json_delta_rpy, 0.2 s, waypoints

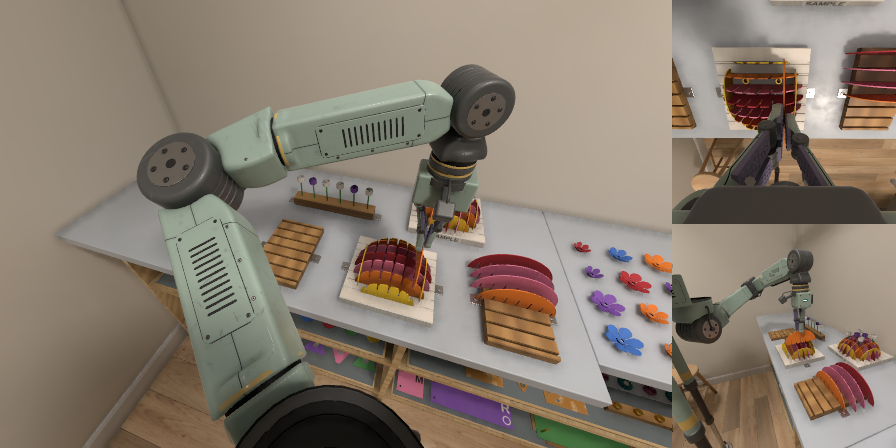R 563 -191 151, 0 0 -100, -36 -93 0, 1. Base. Camera 238 -5 514, 72 -4 -70, -6 -100 0

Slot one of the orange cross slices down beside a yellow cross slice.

{"arm": {"position": {"x": 1.1, "y": 0.9, "z": 1.5}, "rotation": {"roll": 0.2, "pitch": 0.0, "yaw": 0.3}, "grip": 0.00}, "base": {"forward": 0.4, "left": 0.4, "turn_left": 0.0}}
